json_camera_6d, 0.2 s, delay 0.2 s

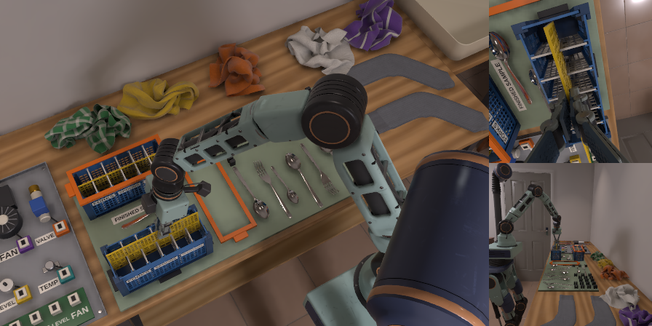R -195 159 1219, -19 58 79, 48 76 -44, 2. Base. Camera 2134, 2 -51 -86
{"arm": {"position": [-0.195, 0.159, 1.219], "rotation": [0.858, -0.293, 0.422, 0.478, 0.758, -0.444], "gripper": 0.002}, "base": [0.000, 0.000, 0.000]}

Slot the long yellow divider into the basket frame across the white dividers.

{"arm": {"position": [-0.195, 0.164, 1.228], "rotation": [0.858, -0.292, 0.423, 0.477, 0.759, -0.444], "gripper": 0.000}, "base": [0.000, 0.000, 0.000]}
